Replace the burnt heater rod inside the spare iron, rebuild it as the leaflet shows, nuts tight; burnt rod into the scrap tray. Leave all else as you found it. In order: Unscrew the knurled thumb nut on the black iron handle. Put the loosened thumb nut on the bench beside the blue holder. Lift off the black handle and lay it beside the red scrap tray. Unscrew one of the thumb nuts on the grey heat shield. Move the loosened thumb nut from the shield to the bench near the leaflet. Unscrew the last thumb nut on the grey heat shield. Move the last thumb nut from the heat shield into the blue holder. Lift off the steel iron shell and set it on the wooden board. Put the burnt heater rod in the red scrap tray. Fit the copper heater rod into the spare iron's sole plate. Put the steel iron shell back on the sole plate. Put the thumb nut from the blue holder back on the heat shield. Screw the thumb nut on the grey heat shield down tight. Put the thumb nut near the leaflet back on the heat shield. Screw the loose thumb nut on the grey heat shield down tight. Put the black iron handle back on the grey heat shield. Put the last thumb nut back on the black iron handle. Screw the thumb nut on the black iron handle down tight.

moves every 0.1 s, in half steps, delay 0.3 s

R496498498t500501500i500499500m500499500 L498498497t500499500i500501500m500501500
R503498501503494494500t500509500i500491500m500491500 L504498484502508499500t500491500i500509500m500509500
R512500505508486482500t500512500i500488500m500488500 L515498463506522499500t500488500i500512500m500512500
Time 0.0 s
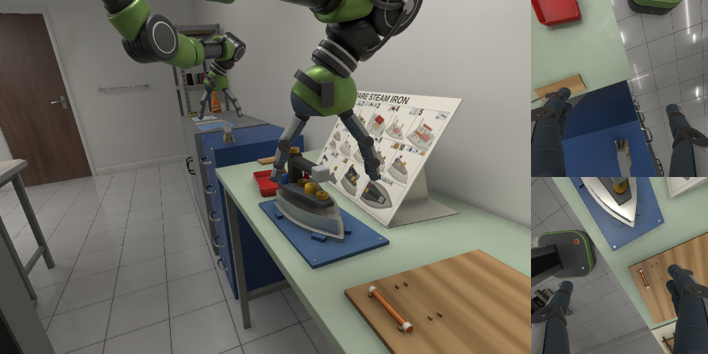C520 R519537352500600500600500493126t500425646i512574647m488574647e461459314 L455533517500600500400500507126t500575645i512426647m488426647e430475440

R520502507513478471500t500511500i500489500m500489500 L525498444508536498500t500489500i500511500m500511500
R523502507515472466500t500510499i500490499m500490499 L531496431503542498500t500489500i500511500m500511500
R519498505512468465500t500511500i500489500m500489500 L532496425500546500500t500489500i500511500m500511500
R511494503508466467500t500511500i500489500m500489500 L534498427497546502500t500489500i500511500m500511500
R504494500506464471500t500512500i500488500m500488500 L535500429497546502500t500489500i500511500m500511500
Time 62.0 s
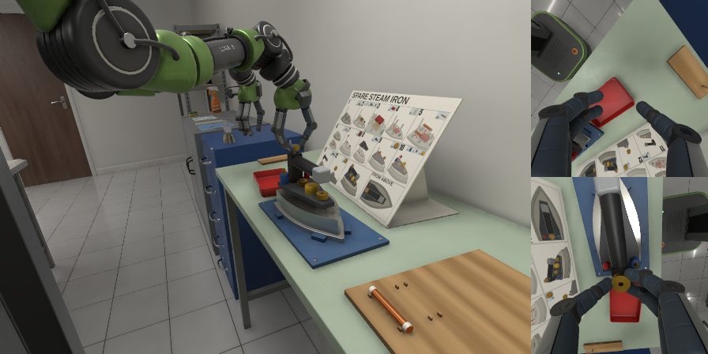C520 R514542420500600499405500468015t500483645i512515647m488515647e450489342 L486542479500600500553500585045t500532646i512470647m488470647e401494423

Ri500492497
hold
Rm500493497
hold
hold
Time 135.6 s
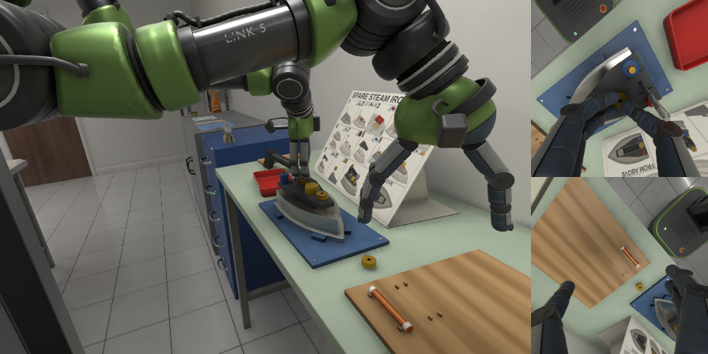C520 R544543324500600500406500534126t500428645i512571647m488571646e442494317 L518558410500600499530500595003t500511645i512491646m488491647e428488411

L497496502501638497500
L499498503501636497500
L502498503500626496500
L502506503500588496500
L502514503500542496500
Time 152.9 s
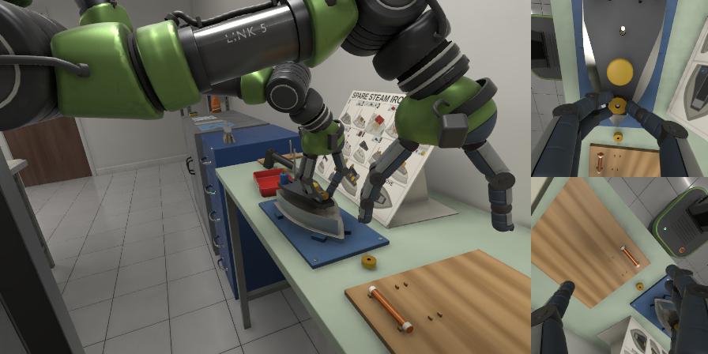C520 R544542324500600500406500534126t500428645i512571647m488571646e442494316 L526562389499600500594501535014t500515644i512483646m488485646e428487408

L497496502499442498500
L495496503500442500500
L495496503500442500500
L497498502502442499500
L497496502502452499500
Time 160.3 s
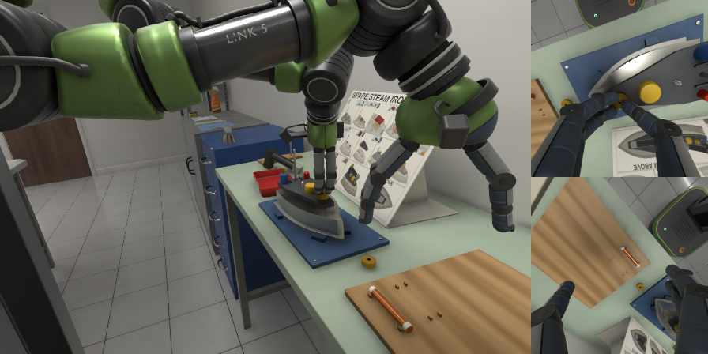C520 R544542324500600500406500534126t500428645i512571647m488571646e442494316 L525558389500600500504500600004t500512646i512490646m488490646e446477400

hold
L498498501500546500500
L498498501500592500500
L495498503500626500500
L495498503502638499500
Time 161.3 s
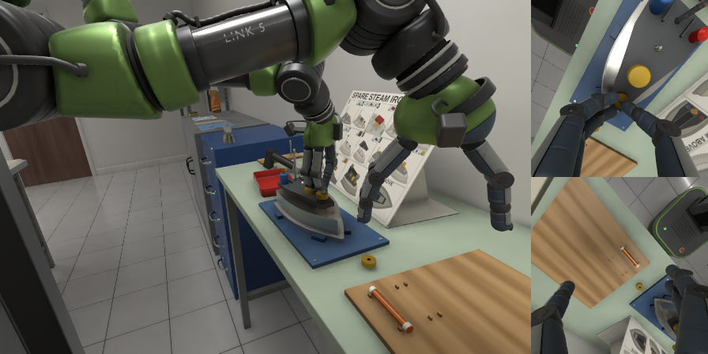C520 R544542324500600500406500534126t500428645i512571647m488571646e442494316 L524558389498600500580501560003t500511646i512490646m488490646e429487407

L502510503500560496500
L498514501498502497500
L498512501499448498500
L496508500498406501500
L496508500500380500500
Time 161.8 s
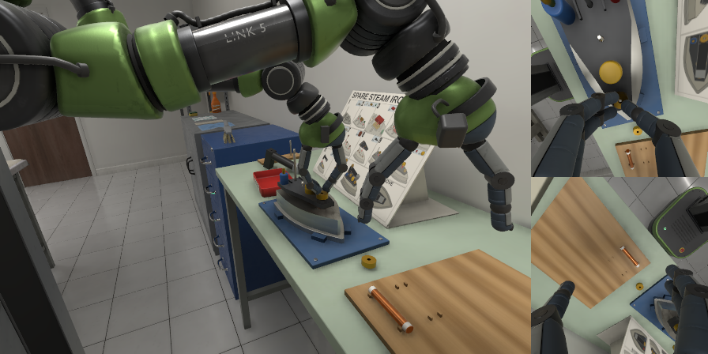C520 R544542324500600500406500534126t500428645i512571647m488571646e442494317 L525558389499600501600501494003t500511646i512490646m488490646e425489411

L496508500500364500500
L497508502503356501500t500502500
L496508505503354501500
L495508503503354501500t500502501
L493504504503368501500t500499500i500501500m500501500
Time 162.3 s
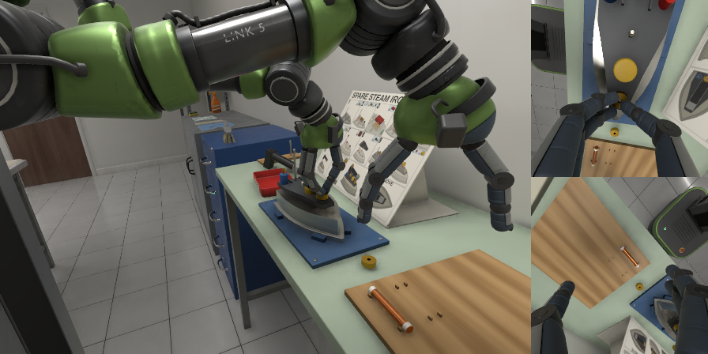C520 R544542324500600500406500534126t500428645i512571647m488571646e442494316 L525559389500600499587501550002t500510645i512490646m488490646e429487407

L493496504503408501500t500492497i500506498m500507497
L493490504503464501500t500485493i500511495m500512495
L495488503501534502500t500484492i500512494m500513494
L495488503500590500500t500507503i500495502m500497502
L495494503500626500500
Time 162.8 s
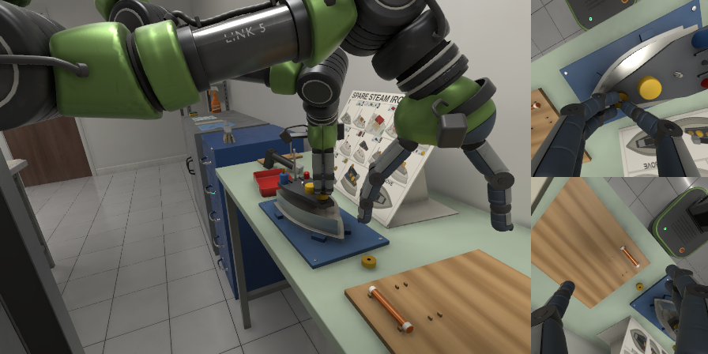C520 R544543324500600500406500534126t500428645i512571647m488571646e442494317 L525559389500600499508501600000t500507643i512494645m488491646e446477400

L495496503501638497500
L498498504501642497500m500497501
L499498503501640497500t500501501
L499498503501634497500
L501498502498624497500
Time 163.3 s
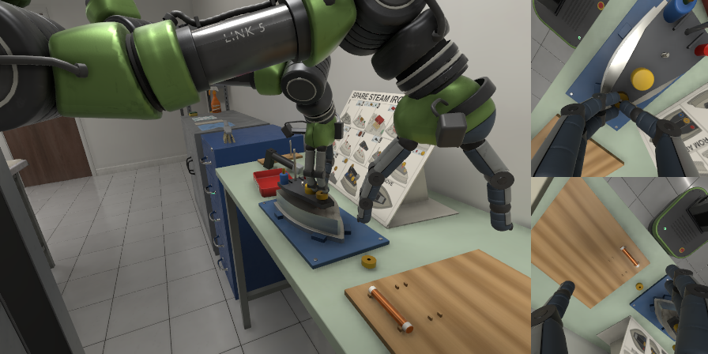C520 R544542324500600500406500534126t500428645i512571647m488571646e442494316 L525558389499600499562501579001t500510645i512491646m488492646e434484404

L501504502498592497500
L501512502498550497500
L499514503499490498500
L498510501499438498500
L496508500500400500500
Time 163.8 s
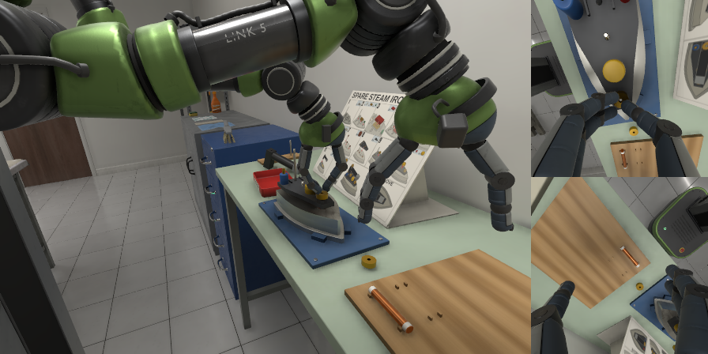C520 R544542324500600500406500534126t500428645i512571647m488571646e442494317 L525558389499600500600501499003t500511646i512491646m488490647e425489410

L496508500500376500500
L497508502500362500500
L497508502502356499500
L495508503503354501500
L495508503503354501500
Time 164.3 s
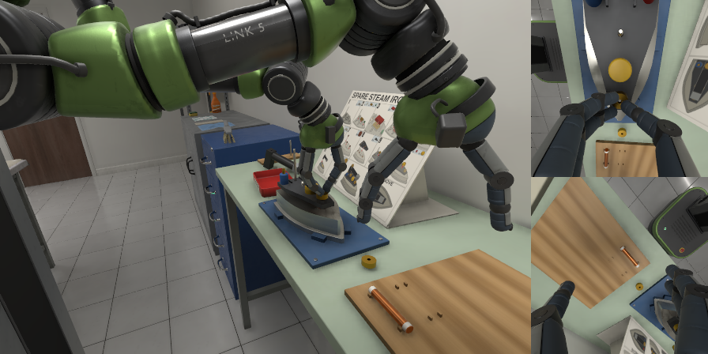C520 R544542324500600500406500534126t500428645i512571647m488571646e442494316 L525559389500600499593501535003t500511645i512491646m488491647e427488408

L495504503503374501500t500501501
L494496501503416501500
L494490501501478502500
L494490501501548502500t500500501
L495492503500600500500
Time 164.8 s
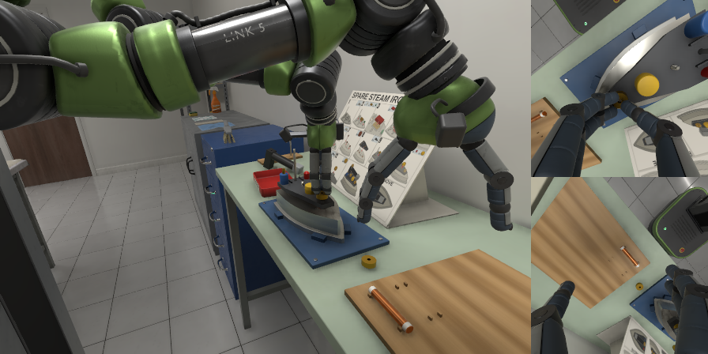C520 R544542324500600500406500534126t500428645i512571647m488571646e442494317 L525559389501600499521501598003t500511645i512491646m488491647e443479401

L495494503500628500500t500499500
L495496503502640499500
L498496504501642497500
L500498504501640497500
L500498504498632497500
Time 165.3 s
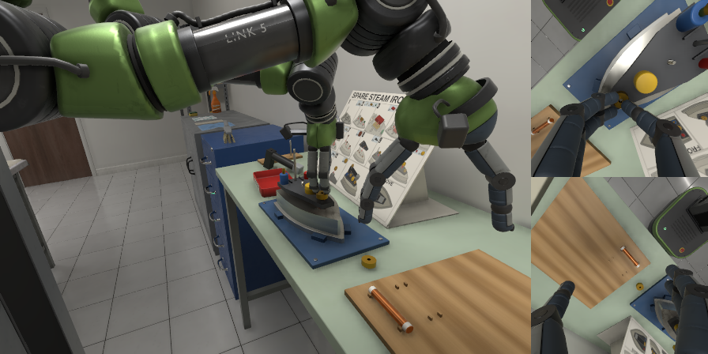C520 R544542324500600500406500534126t500428645i512571647m488571646e442494316 L525558389499600499557501582003t500511646i512491646m488490647e434484404

L501500502500620496500
L501506502500582496500
L499514503500538496500
L498512501499478498500
L497510502498430501500
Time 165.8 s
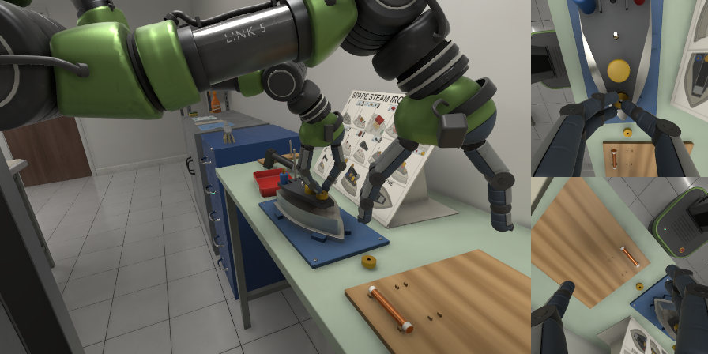C520 R544542324500600500406500534126t500428645i512571647m488571646e442494316 L525558389499600500600501502003t500511646i512491646m488490647e424489411

L496510500499394503500
L497510502501372502500t500502500
L495508503502360499500
L495508503502356499500
L495508503502354499500
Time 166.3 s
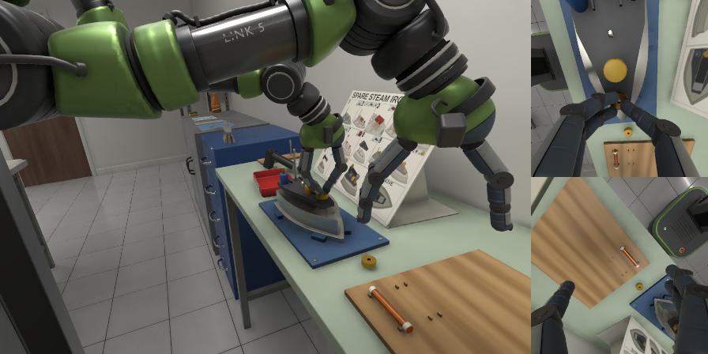C520 R544542324500600500406500534126t500428645i512571647m488571646e442494317 L525559389500600499598501522002t500510645i512491646m488490647e426488409

L495508503503354501500
L495502503503382501500i500499501
L495492503504426502500t500501502
L493490504m500498501
hold
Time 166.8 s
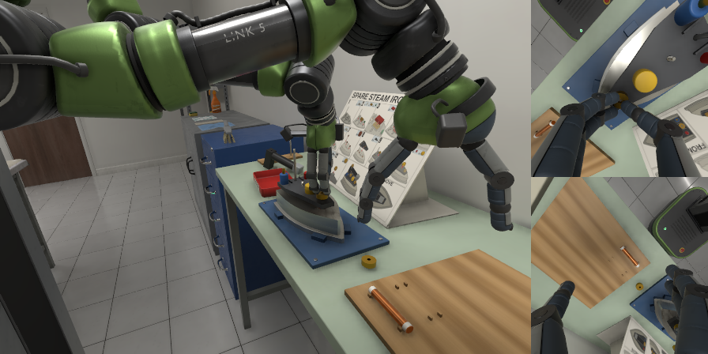C520 R544542324500600500406500534126t500428645i512571647m488571646e442494317 L525559389501600499525501597002t500511645i512491646m488491646e444478400

L495492503500496500500m500499500
Lt500499500m500501500
Lt500499499m500501500
hold
hold
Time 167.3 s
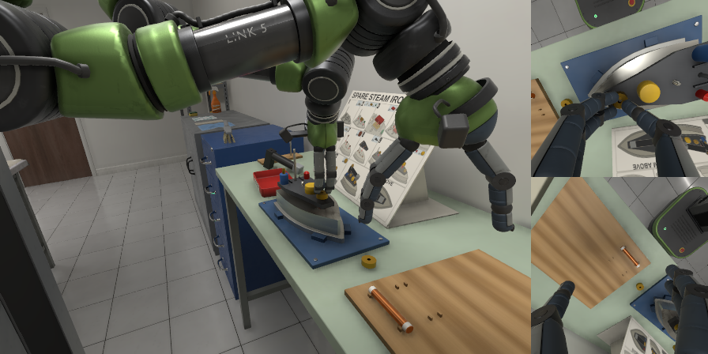C520 R544542324500600500406500534126t500428645i512571647m488571646e442494316 L525558389500600500503500600004t500512646i512490647m488490647e446476399

L498498501500508500500
L498498501500546500500
L496498500500590500500
L497498502499622498500
L495498503499636498500
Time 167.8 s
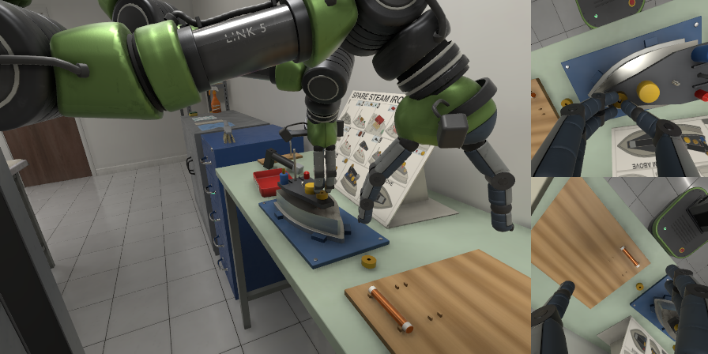C520 R544542324500600500406500534126t500428645i512571647m488571646e442494316 L525558389500600500504500600003t500511645i512490647m488491647e446476400

L498498504501642497500
L498498504501642497500
L499498503500636496500
L499498503498628497500
L501502502498598497500
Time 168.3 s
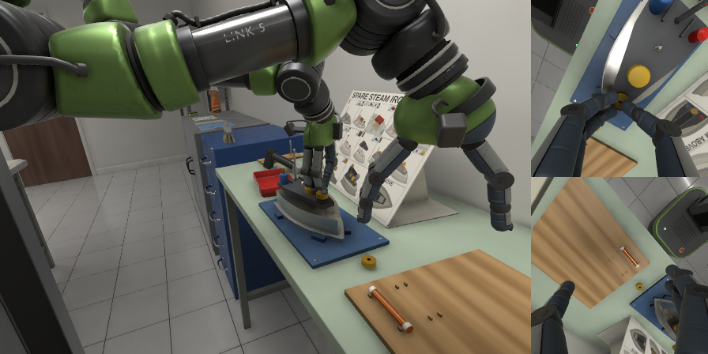C520 R544542324500600500406500534126t500428645i512571647m488571646e442494316 L524558389498600499574502568003t500511645i512490647m488491647e432485405

L501510502498558497500
L500514500498502497500
L498512501499448498500
L497510499500406500500
L497510499500380500500
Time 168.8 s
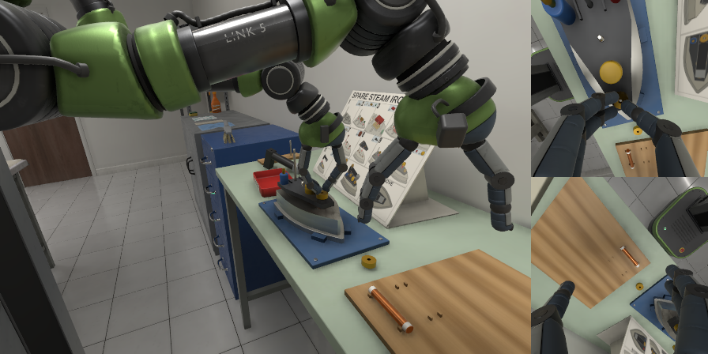C520 R544542324500600500406500534126t500428645i512571647m488571646e442494317 L525558389499600500600501494003t500511645i512490647m488491647e424489411

L497510499500364500500
L498508501502356499500
L498508501502354499500
L498508501503354501500
L498506501503368501500m500499500
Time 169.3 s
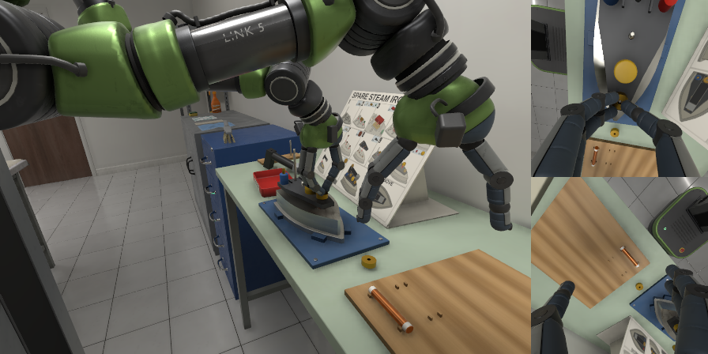C520 R544542324500600500406500534126t500428645i512571647m488571646e442494317 L525559389499600499587501550003t500511645i512491647m488491647e429487407

L497498502503408501500i500499500
L497492502503464501500t500500501
L497490502501536502500
L496490500500590500500t500501501
L492492502500626500500
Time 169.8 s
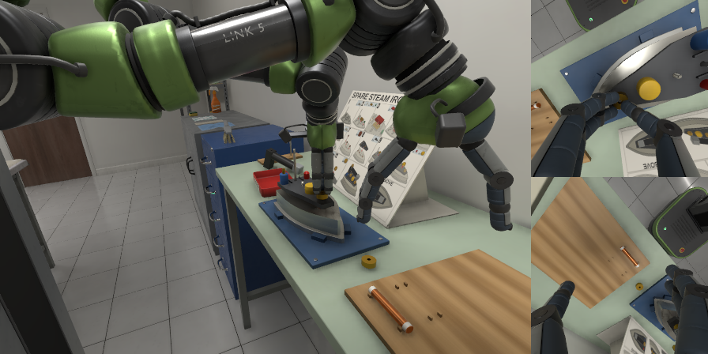C520 R544542324500600500406500534126t500428645i512571647m488571646e442494317 L525559389500600499511501599003t500511645i512491646m488491647e445477400

L493496504501638497500
L496498505501642497500t500500499
L500498504501640497500
L502498503500634496500m500501500
L501498502498624497500
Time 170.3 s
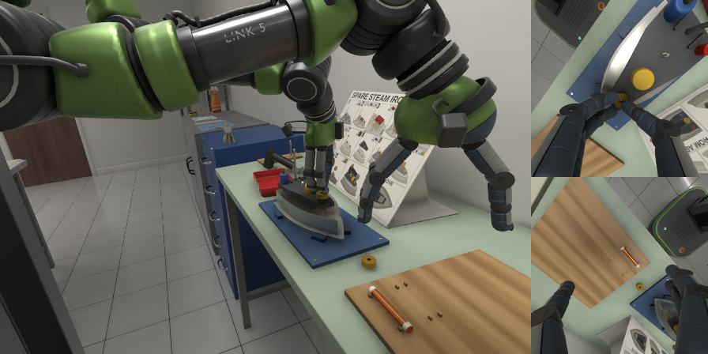C520 R544542324500600500406500534126t500428645i512571647m488571646e442494316 L524558389498600499562502579004t500511646i512490647m488490647e435484404

L501504502498590497500
L499512503
L498514501499490498500
L498510501499440498500
L497508499500400500500t500500501
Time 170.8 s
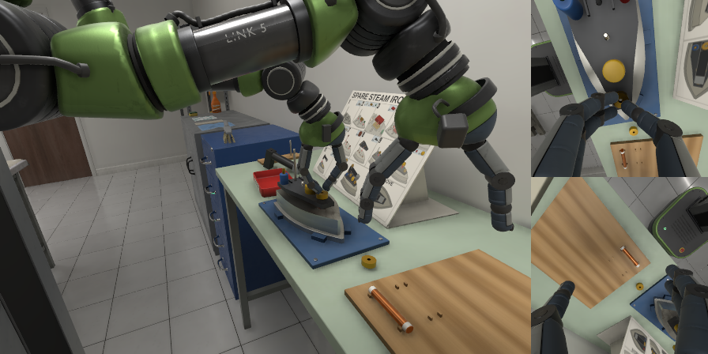C520 R544542324500600500406500534126t500428645i512571647m488571646e442494316 L525558389499600500600501499003t500511645i512490647m488491647e425489410

L497508499500376500500
L498508501500362500500i500501500m500499500
L497508502502356499500
L495508503503354501500i500500501
L495508503503354501500
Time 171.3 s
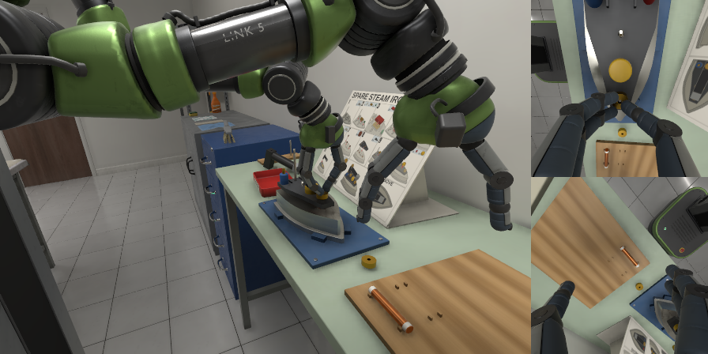C520 R544542324500600500406500534126t500428645i512571647m488571646e442494317 L525559389499600499593501536003t500510645i512490646m488491647e428488408

L493504504503374501500t500502501i500499500
L493496504503416501500
L492490502504478502500
L493490504501548502500t500502501
L495492503500600500500t500501501
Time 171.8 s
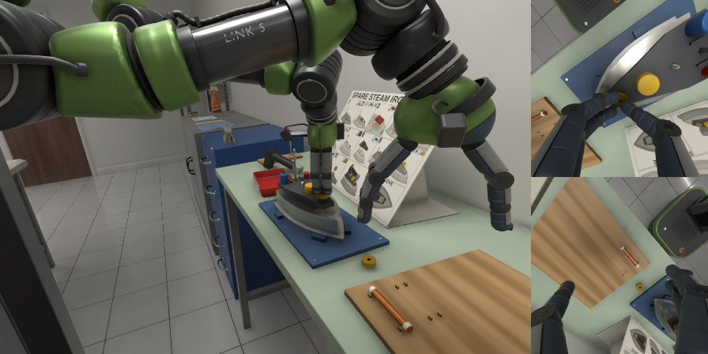C520 R544542324500600500406500534126t500428645i512571647m488571646e442494317 L526559389501600499521501598002t500510645i512492646m488490646e443478401

L493496504500630500500
L495496503502640499500t500499499
L498496504501642497500t500499499
L499498503501638497500
L501498502498632497500
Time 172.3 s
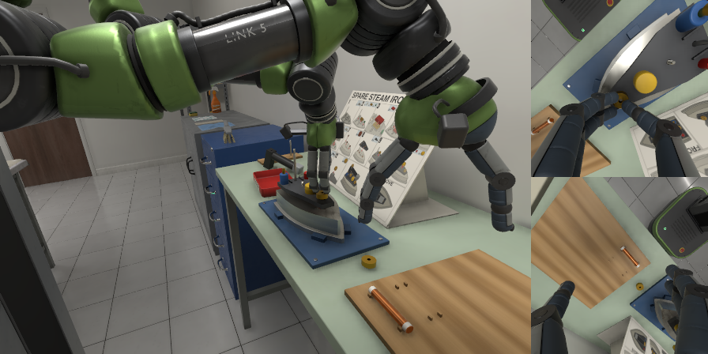C520 R544542324500600500406500534126t500428645i512571647m488571646e442494316 L525558389499600499548501588005t500512646i512490646m488490646e437483403

L501498502498620497500
L501506502498584497500
L499514503500538496500
L499514503499478498500
L498508501499430498500
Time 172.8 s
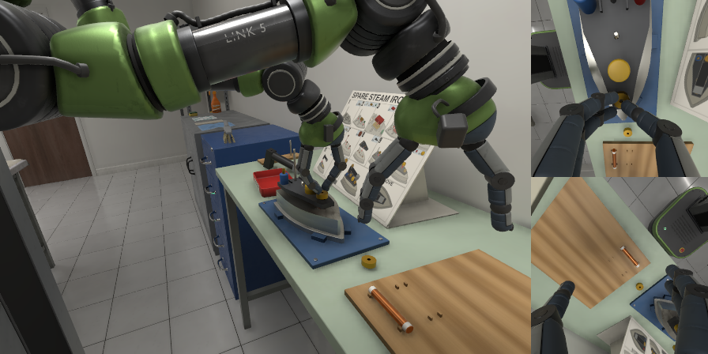C520 R544542324500600500406500534126t500428645i512571647m488571646e442494316 L524558389498600500600502502003t500511645i512490646m488490646e424489411

L497508502500394500500m500501500
L496508500500372500500t500501501
L497508502500360500500
L497508502503356501500i500500501
L497508502503354501500
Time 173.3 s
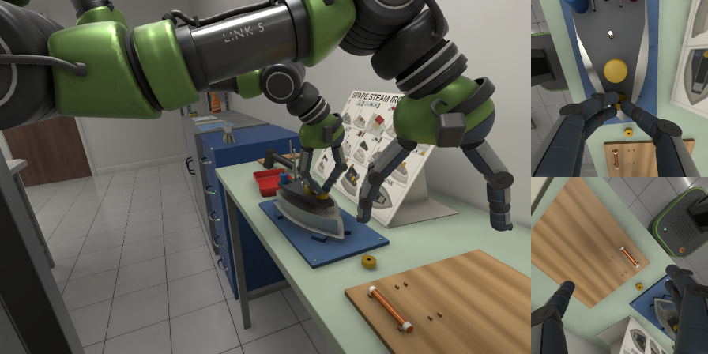C520 R544542324500600500406500534126t500428645i512571647m488571646e442494317 L525559389500600499595500530003t500510645i512491646m488490646e428488408

L497508502503354501500
L495502503503382501500t500502502
L495494503503426501500
L493490504i500498501
Li500499500
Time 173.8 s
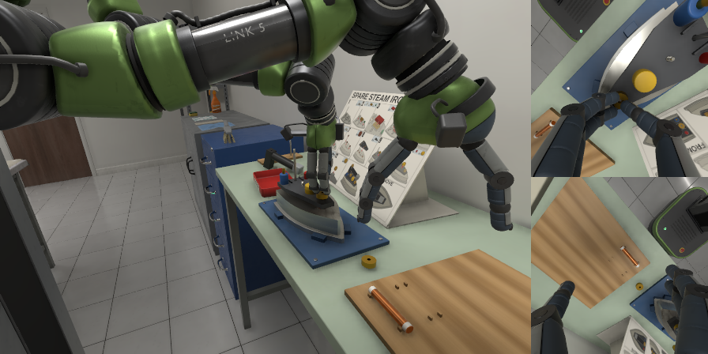C520 R544542324500600500406500534126t500428645i512571647m488571646e442494317 L525559389500600499535501594002t500510645i512491646m488491646e440480401

L495492503
Lt500500499
Lt500499499
hold
hold
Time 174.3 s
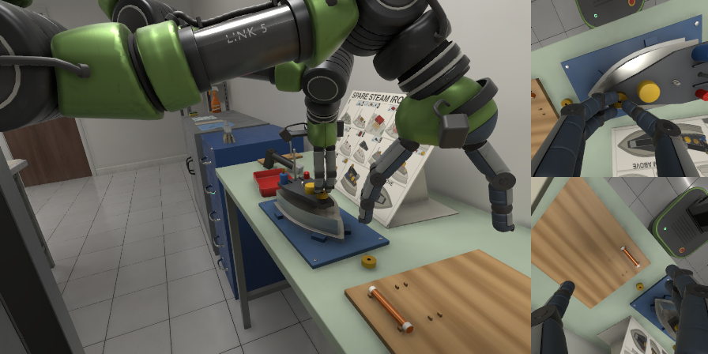C520 R544542324500600500406500534126t500428645i512571647m488571646e442494316 L525558389500600500504500600004t500512647i512490647m488491646e446477400

L498498501500506500500
L498498501500544500500
L496498500500590500500
L496500500500624500500
L495498503500638500500
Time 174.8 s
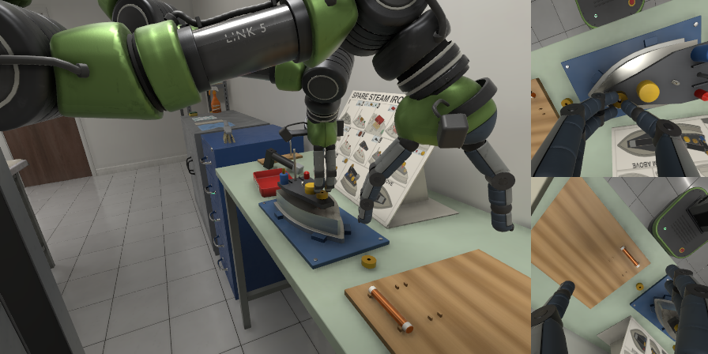C520 R544542324500600500406500534126t500428645i512571647m488571646e442494316 L525557389500600500505500600003t500511646i512490647m488491646e445477400

L498498504499642498500
L498498504499642498500
L499498503500636496500
L499498503500628496500
L501502502499598494500
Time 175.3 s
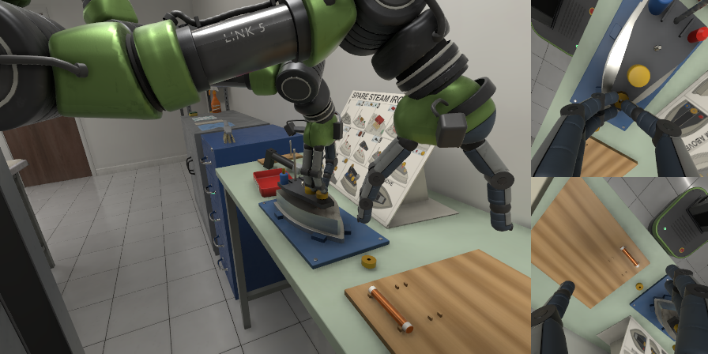C520 R544542324500600500406500534126t500428645i512571647m488571646e442494316 L524557389498600500574502568003t500511646i512490647m488491646e432485405

L501510502498558497500
L498514501498502497500
L498510501499448498500
L497510502498406501500
L497508502498378501500
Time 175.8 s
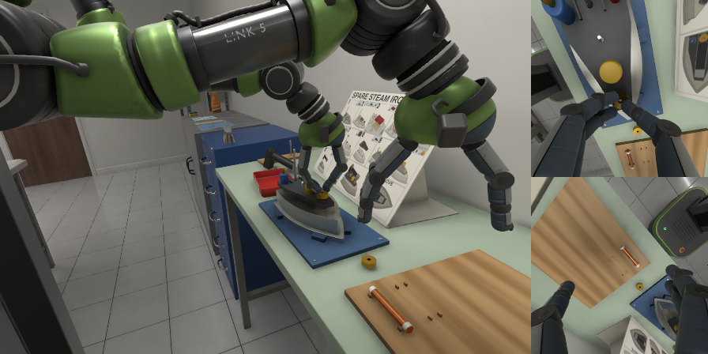C520 R544542324500600500406500534126t500428645i512571647m488571646e442494317 L525558389500600501600500492003t500510646i512490647m488491646e424489411

L497508502500364500500
L497508502503356501500
L497508502503354501500
L496508500503354501500t500502501
L494506501503368501500
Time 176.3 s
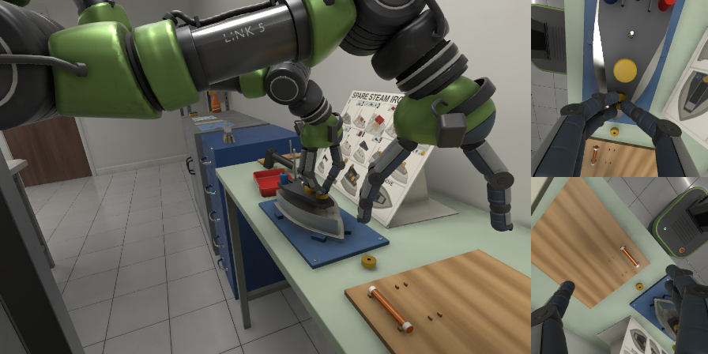C520 R544542324500600500406500534126t500428645i512571647m488571646e442494317 L525558389500600499587501550002t500510645i512491646m488491646e429487407

L492498502503408501500
L493492504501464502500
L493490504501536502500
L495490503500590500500t500501501
L495494503500624500500t500499500
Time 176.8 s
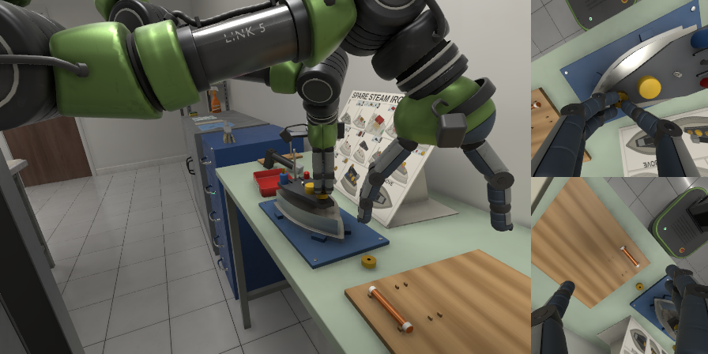C520 R544542324500600500406500534126t500428645i512571647m488571646e442494317 L525558389501600499511500599003t500511645i512491647m488491646e445477400

L495496503502638499500
L497498502501642497500
L499498503501642497500
L499498503500634496500
L500498504498624497500
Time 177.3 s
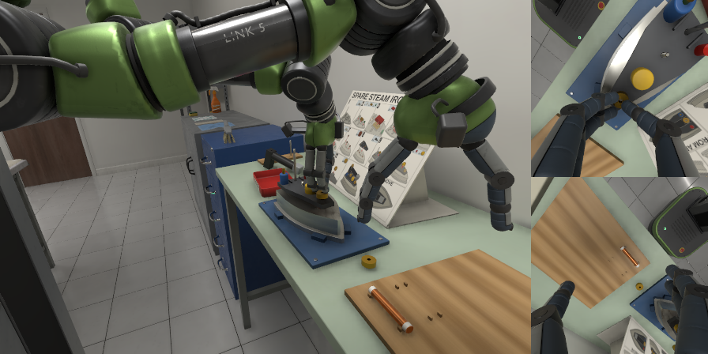C520 R544542324500600500406500534126t500428645i512571647m488571646e442494316 L525557389499600499562501579003t500511646i512490647m488491646e435484404

L499504503498590497500
L501512502
L500514500499490498500
L498510501499438498500
L496508500500400500500
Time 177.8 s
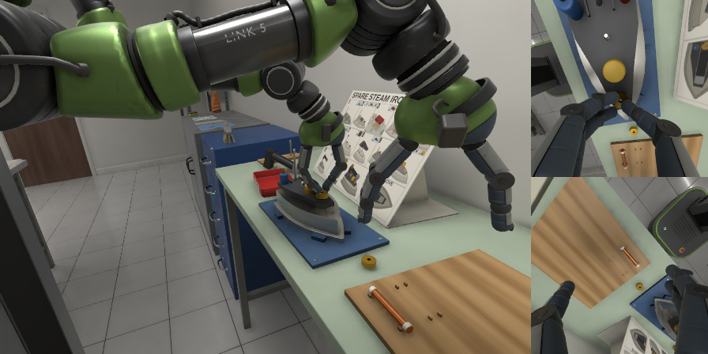C520 R544542324500600500406500534126t500428645i512571647m488571646e442494316 L524558389499600500600501499003t500511646i512490647m488491646e424489410

L496508500500376500500
L497508502501362502500t500502500
L497508502503356501500
L496508505503354501500t500502501
L495508503503354501500
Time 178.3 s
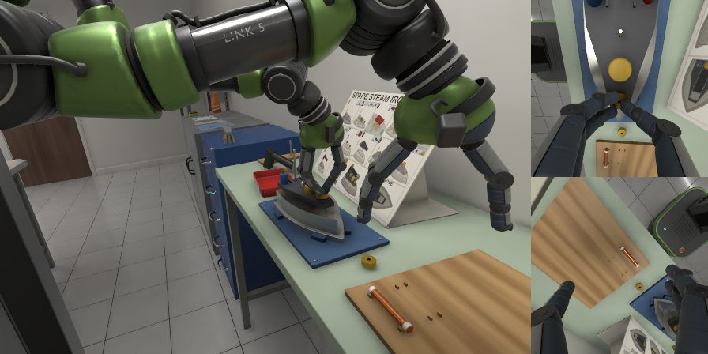C520 R544542324500600500406500534126t500428645i512571647m488571646e442494316 L525558389500600499593501536002t500510645i512491646m488491646e427488408

L493504504503374501500
L493494504503416501500i500498501
L493490504503478501500t500502502
L493490504501548502500i500499500
L495492503500600500500t500501501
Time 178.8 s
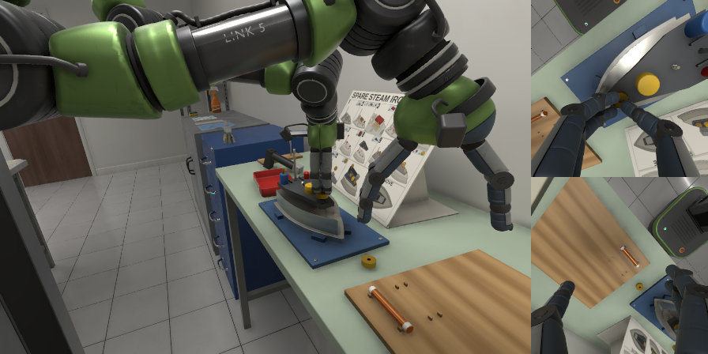C520 R544542324500600500406500534126t500428645i512571647m488571646e442494317 L525558389500600499521501598002t500511645i512491646m488491646e443478400

L495494503500628500500t500499500
L495496503501640497500t500498499
L498498504501642497500
L499498503501640497500
L501498502500632496500
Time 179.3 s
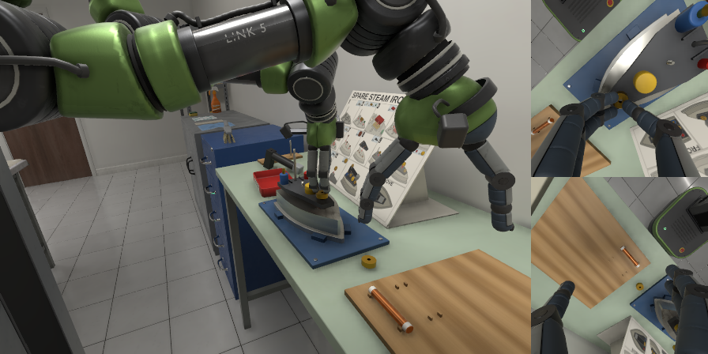C520 R544542324500600500406500534126t500428645i512571647m488571646e442494316 L525558389499600499548501588005t500512647i512490647m488491646e437482403

L501498502498620497500
L501506502498582497500
L499514503498538497500
L499514503499478498500
L497510502500430500500
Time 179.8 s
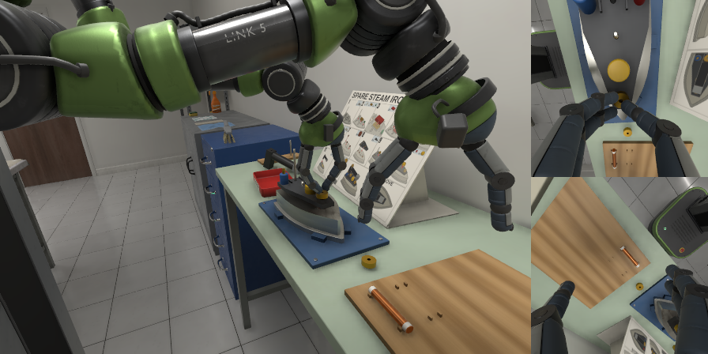C520 R544542324500600500406500534126t500428645i512571647m488571646e442494317 L524557389498600500600501510003t500511646i512490647m488491646e425489410

L496508500500394500500
L496508500500372500500
L497508502500360500500t500502501
L495508503503356501500i500500501
L495508503503354501500
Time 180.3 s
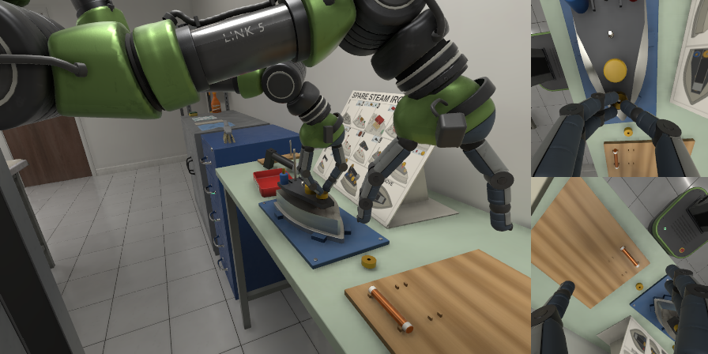C520 R544542324500600500406500534126t500428645i512571647m488571646e442494317 L525558389500600500598501522002t500510645i512490646m488491646e426488409

L495508503503354501500
L495502503503382501500
L493494504503426501500
L493490504
L493490504501488502500t500501501
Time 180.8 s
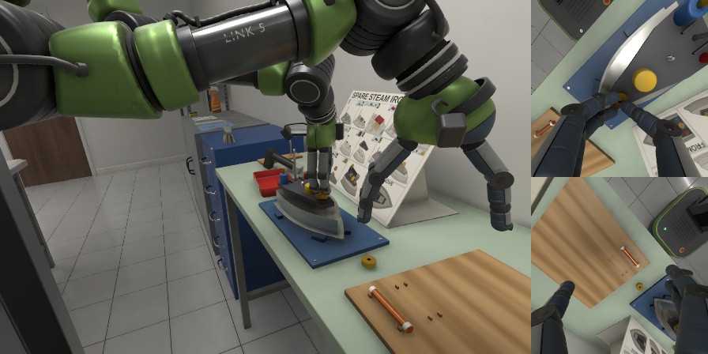C520 R544542324500600500406500534126t500428645i512571647m488571646e442494317 L525558389500600499535501594003t500511645i512491646m488491646e440480401

hold
Lt500499500
Li500500499
hold
hold
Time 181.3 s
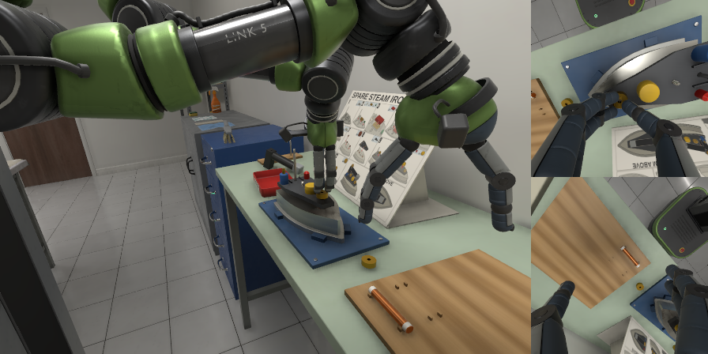C520 R544542324500600500406500534126t500428645i512571647m488571646e442494316 L525557389500600500503500600004t500512646i512491647m488491646e446477400

L498500501500508500500
L498500501500544500500
L496498500500588500500
L497498502499622498500
L495498503499638498500
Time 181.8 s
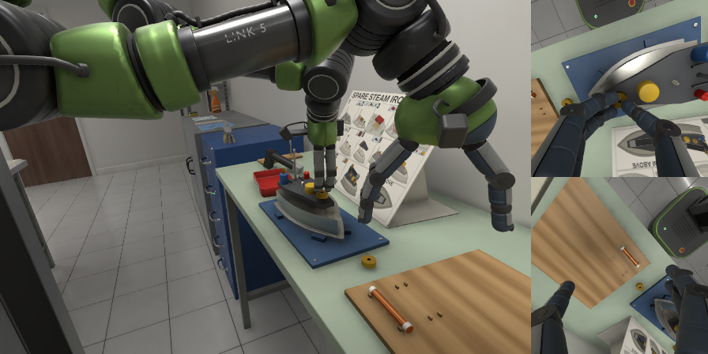C520 R544542324500600500406500534126t500428645i512571647m488571646e442494316 L525557389500600500504500600003t500511646i512491646m488491646e446476400

L496498505499642498500
L498498504501642497500
L499498503500636496500
L501498502500628496500
L501502502498598497500
